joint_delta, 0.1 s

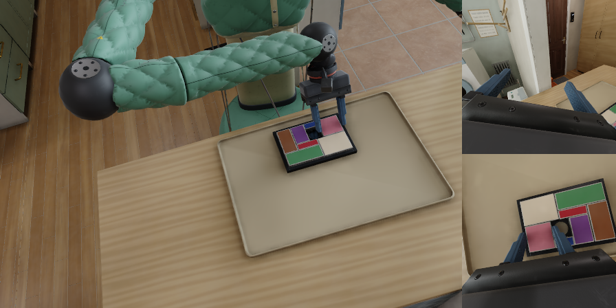R joints 96 14 -105 128 -124 84 109, 551 144 33, 49 9 -87, 18 -98 0, 52. L joints 3 51 39 141 -116 62 -7, 573 487 368, 97 -25 -7, -26 -90 -36, 110. Torso joints 600. Camera 1116 -10 831, -54 -11 -84, 6 98 -17

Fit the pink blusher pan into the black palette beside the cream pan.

R499500499500500500499515
